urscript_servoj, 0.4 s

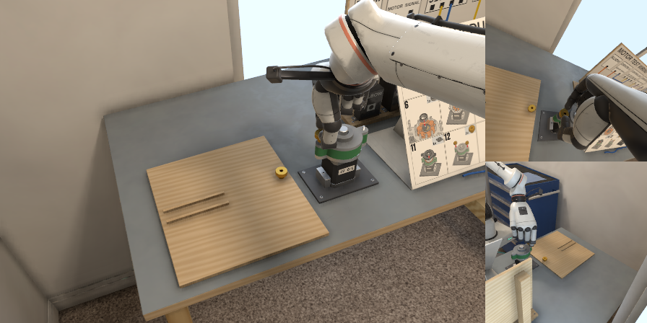R joints 8 -10 112 -37 54 25, 565 -111 136, 1 1 -100, 81 -58 0, 7, tips 22 46 155, 25 84 157, 9 64 89, -14 60 80, -31 59 72. Torso joints 300. Camera 107 315 635, 65 -35 -67, -53 -85 -7
servoj([0.1340, -0.1778, 1.9634, -0.6436, 0.9354, 0.4424])
rq_move(242)
set_thumb([0.022, 0.046, 0.155])
set_index([0.025, 0.084, 0.157])
set_middle([0.009, 0.064, 0.089])
set_ring([-0.014, 0.060, 0.080])
set_little([-0.031, 0.059, 0.072])
set_torso([0.300])

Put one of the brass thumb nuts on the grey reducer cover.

servoj([-0.0252, -0.0227, 1.8041, -1.0733, 1.4435, 1.0460])
rq_move(255)
set_thumb([0.025, 0.053, 0.153])
set_index([0.027, 0.077, 0.154])
set_ring([-0.014, 0.061, 0.079])
set_little([-0.030, 0.059, 0.073])
